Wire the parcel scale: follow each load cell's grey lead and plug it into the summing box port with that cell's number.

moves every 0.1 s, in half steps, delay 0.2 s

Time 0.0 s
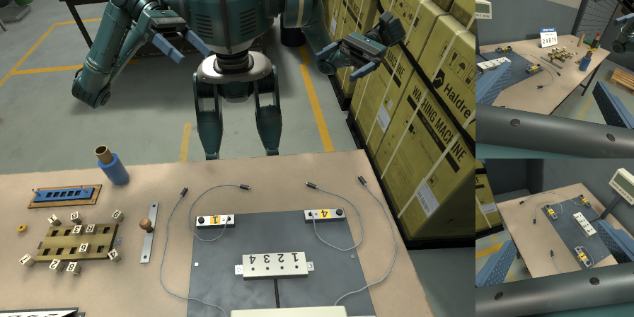C549 R471579397569549447462462416110e387611419 L556605412417510445445496583110e579648494

hold
B500502500
B500509500
B501517500
B502524500
B502528500
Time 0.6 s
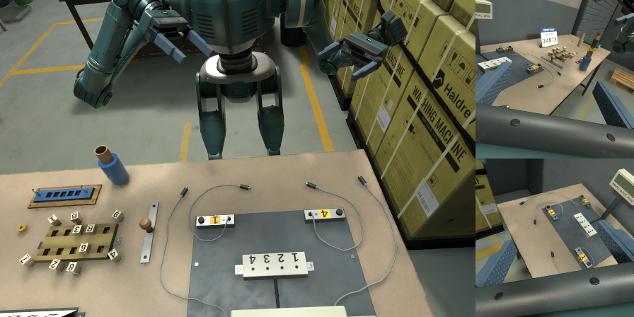C549 R475579397569549447462462416110e390611419 L559604412417510445445496583110e583648494

B502529500
B501528500
B501525500
B501520500
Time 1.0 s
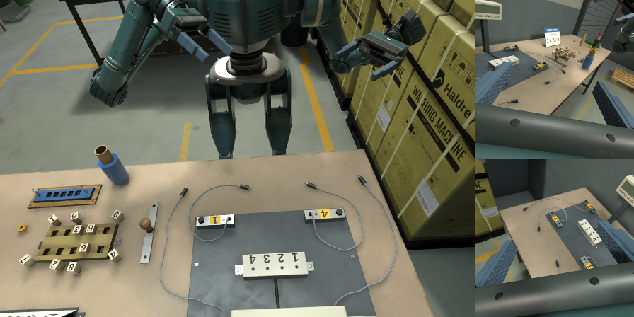C549 R488579396569549447462462416110e403611418 L572605411417510445445496583110e595648493

B501512500
hold
hold
hold
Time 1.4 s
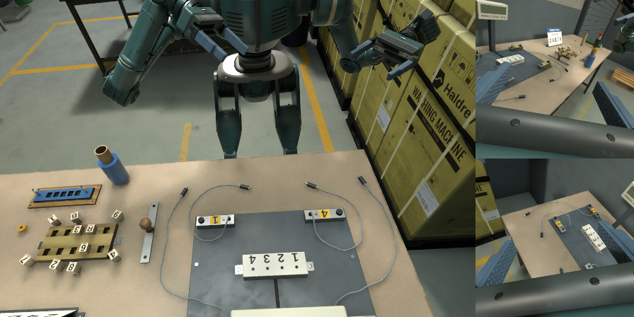C549 R494579396569549447462462416110e409611418 L579605411417510445445496583110e601648493

hold
hold
hold
hold
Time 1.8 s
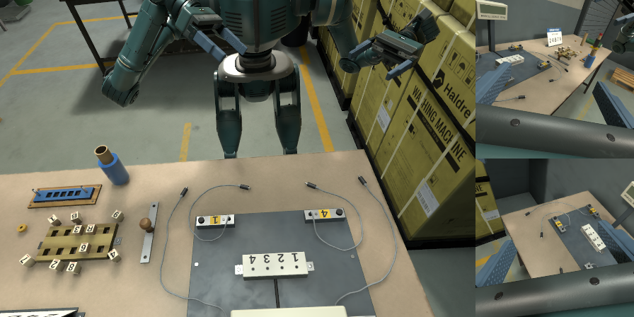C549 R493579396569549447462462416110e409611418 L578605411417510445445496583110e601648493

R500506500e500506500 L500506500e500506500
R500520500e500520500 L500520500e500520500
R500536500e498536501 L500536500e498534501
R500548500e498546504 L500548500e495542504
R500550500e498548504 L500550500e495544504
R500546500e500544503 L500546500e498542501
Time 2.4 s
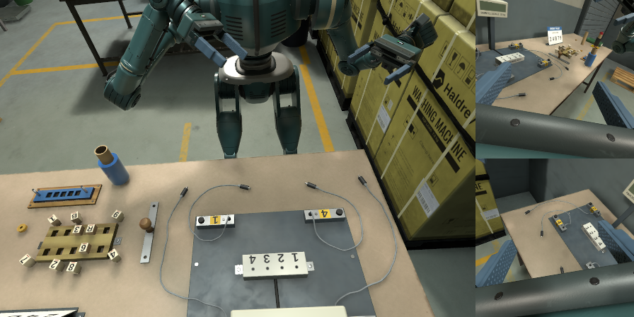C549 R494585396569549447462462416110e408618419 L578611411417510445445496583110e600655494

R500540500e500540500 L500540500e500540500
R500530500e502532493 L500530500e506538495
Re505516491 L500514500e509524492
hold
